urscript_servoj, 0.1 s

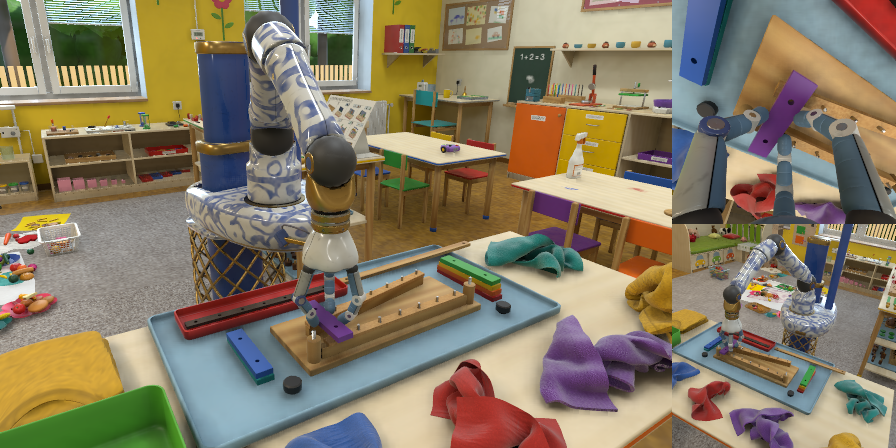R joints 36 45 16 85 -15 52 -96, 541 -230 71, 0 0 -100, 17 99 0, 32, tips 0 -28 147, 17 11 146, -19 12 146. Torso joints 464. Base. Camera 1041 -669 466, -70 63 -34, 67 74 1
servoj([0.6338, 0.7815, 0.2876, 1.4882, -0.2601, 0.9100, -1.6686])
rq_move(198)
set_thumb([0.000, -0.028, 0.147])
set_index([0.017, 0.011, 0.146])
set_middle([-0.019, 0.012, 0.146])
set_torso([0.464])
set_base([0.000, 0.000, 0.0000])

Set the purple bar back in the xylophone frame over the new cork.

servoj([0.6327, 0.7873, 0.2852, 1.4950, -0.2630, 0.8972, -1.6666])
rq_move(225)
set_thumb([0.000, -0.022, 0.145])
set_index([0.016, 0.006, 0.145])
set_middle([-0.019, 0.008, 0.146])
